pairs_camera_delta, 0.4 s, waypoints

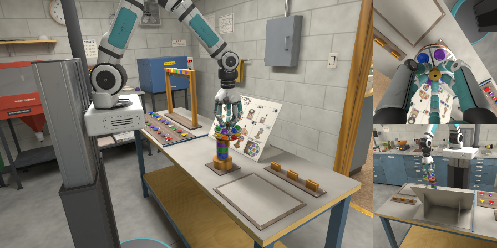R 176 -7 945, 6 94 32, -37 -28 88, 31, tips 0 -23 146, 22 -7 146, 14 20 147, -14 19 146, -22 -7 147. Base. Camera 535, -6 -95 -32

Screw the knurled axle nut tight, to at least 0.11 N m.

position x=+0 y=-1 z=+1 rotation rx=-2.2 ry=-30.5 rz=-10.4 grip=-10 thumb thumb_x=+0 thumb_y=+5 thumb_z=+0 index index_x=-4 index_y=+1 index_z=+0 middle middle_x=-4 middle_y=-6 middle_z=+0 ring ring_x=+2 ring_y=-3 ring_z=+0 little little_x=+5 little_y=+2 little_z=+0 | base forward=+0 left=+0 turn_left=+0.0
